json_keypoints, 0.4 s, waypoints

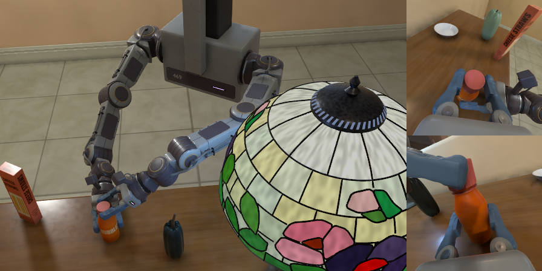R 651 26 47, 74 67 -6, 67 -74 0, 45. L 650 29 121, 62 -63 -46, -71 -70 0, 32. Base. Camera 1141 577 983, -66 -35 -67, -46 89 -1
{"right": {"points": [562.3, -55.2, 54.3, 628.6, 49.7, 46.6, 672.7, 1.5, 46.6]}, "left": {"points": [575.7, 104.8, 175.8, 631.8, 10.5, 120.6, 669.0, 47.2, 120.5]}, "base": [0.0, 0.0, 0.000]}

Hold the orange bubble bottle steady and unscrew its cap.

{"right": {"points": [562.0, -54.6, 54.8, 631.4, 47.0, 46.5, 669.5, 5.2, 46.6]}, "left": {"points": [555.5, 78.0, 175.3, 645.6, 19.8, 120.5, 655.0, 37.9, 120.6]}, "base": [-0.1, 0.0, 0.000]}
